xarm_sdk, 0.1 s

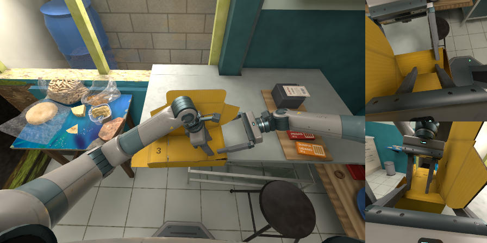R 515 -132 86, -9 92 -37, 99 10 0, 128. L 481 -102 63, 2 -42 -91, -100 -5 0, 60. Base. Head 2 53. Camera 129 0 704, 60 2 -80, 3 -100 0
right.set_servo_cartesian([515.5, -131.9, 85.5, -179.6, -68.1, 95.4])
right.set_gripper_position(850)
left.set_servo_cartesian([481.5, -101.7, 63.2, -179.9, -24.9, -87.3])
left.set_gripper_position(398)
base.move(0.0, 0.0, 0.0)
head.move(1.9, 53.1)

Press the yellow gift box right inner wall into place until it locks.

right.set_servo_cartesian([522.7, -142.0, 96.5, -179.9, -62.1, 94.2])
left.set_servo_cartesian([481.4, -95.6, 46.2, -180.0, -24.9, -87.2])
left.set_gripper_position(399)
base.move(0.1, 0.0, 0.0)
head.move(2.0, 53.0)
